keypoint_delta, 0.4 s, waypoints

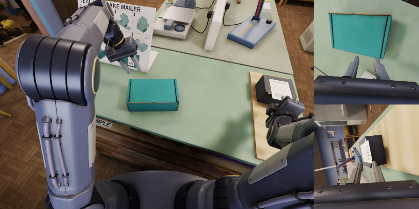R 457 453 330, 54 35 77, -19 94 -29, 25. L -98 425 484, 34 94 1, -94 34 -1, 36. Base. Head 0 54. Camera 576, 0 81 58, 100 0 0

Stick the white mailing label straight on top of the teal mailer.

R517533505505463501511467512 L500500500501500499501500499 B500500500
